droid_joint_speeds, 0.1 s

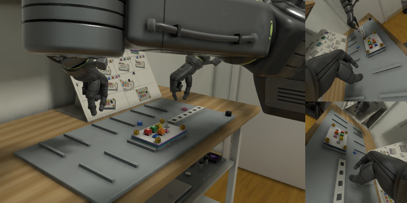R joints 108 55 -124 122 83 -32 7, 443 -124 90, 0 0 -100, 49 87 0, 10, tips 13 23 105, 13 56 105, 5 36 62, -8 34 55, -18 33 50. L joints 115 72 -121 113 118 -50 -43, 447 242 139, 0 0 -100, -32 95 0, 11, tips 12 -23 104, 12 -56 105, 6 -36 62, -8 -33 56, -18 -33 50. Torso joints 670. Base. Camera -41 673 361, 58 -76 -30, -79 -61 3

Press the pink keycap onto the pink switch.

[-0.11, 0.11, 0.03, -0.26, 0.81, 0.00, -1.24, 0.87, 0.000, 0.000, 0.000, 0.000, 0.000, 0.000, 0.000, 0.000, 0.000, 0.000, 0.000, 0.000, 0.000, 0.000, 0.000, 0.00, 0.00, 0.00, 0.00, 0.00, 0.00, 0.00, 0.86, 0.000, 0.000, 0.000, 0.000, 0.000, 0.000, 0.000, 0.000, 0.000, 0.000, 0.000, 0.000, 0.000, 0.000, 0.000, 0.000, 0.000, 0.000, 0.00]
